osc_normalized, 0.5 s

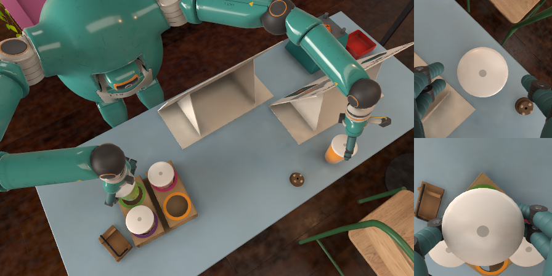R 469 -144 920, -13 -12 -98, -68 73 0, 64, tips 0 -42 145, 12 39 141, -12 40 141. L 671 528 906, 19 19 -96, 69 -73 -1, 96, tips 0 57 146, 12 -56 147, -12 -56 147. Base. Camera 786 -31 1706, -38 20 -90, 48 88 -1

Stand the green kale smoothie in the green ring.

[0.008, -0.011, -0.329, -0.045, 0.051, 0.000, 0.22, 0.000, 0.000, 0.000, 0.000, 0.000, 0.000, 0.000, 0.000, 0.006, 0.015, 0.012, -0.322, 0.000, 0.000, 0.000, -0.53, 0.000, 0.000, 0.000, 0.000, 0.000, 0.000, 0.000, 0.000, 0.000, 0.000, 0.000, 0.000]
